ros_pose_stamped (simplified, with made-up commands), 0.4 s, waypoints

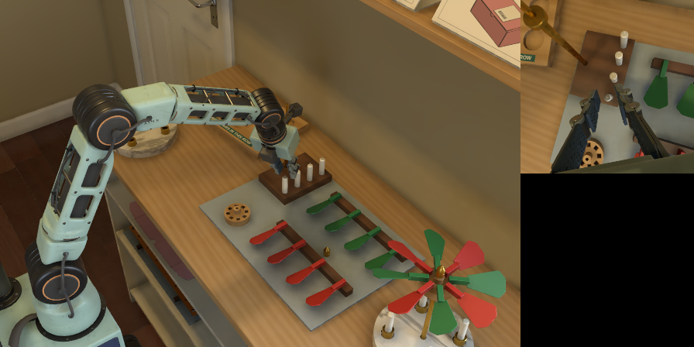R 619 23 969, 35 20 -91, 49 -87 0, 28. Base. Camera -91 -937 2019, 41 62 -67, 83 -56 -2
pose: {position: {x: 0.6188, y: 0.0227, z: 0.9693}, orientation: {x: -0.946, y: -0.249, z: -0.201, w: 0.053}}
gripper: {position: 0.0283}
base: {forward: 0.0000, left: 0.0000, turn_left: 0.000}

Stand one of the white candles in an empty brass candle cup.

pose: {position: {x: 0.6168, y: 0.0250, z: 0.9362}, orientation: {x: -0.945, y: -0.250, z: -0.205, w: 0.053}}
base: {forward: -0.0001, left: 0.0000, turn_left: 0.000}
